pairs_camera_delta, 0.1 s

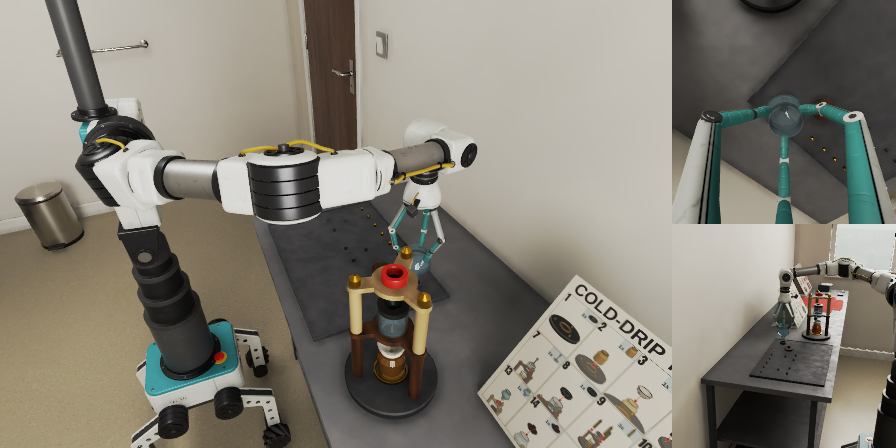R 198 68 965, 5 82 57, -57 -45 69, 47, tips 0 -27 199, 27 16 199, -27 16 199. Base. Camera 1497, -5 -82 -57

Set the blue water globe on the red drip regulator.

position x=-3 y=-53 z=-37 rotation rx=-0.1 ry=+0.0 rz=+0.1 grip=-14 thumb thumb_x=+0 thumb_y=+20 thumb_z=-6 index index_x=-26 index_y=-15 index_z=-9 middle middle_x=+27 middle_y=-16 middle_z=-9 | base forward=+0 left=+0 turn_left=+0.0
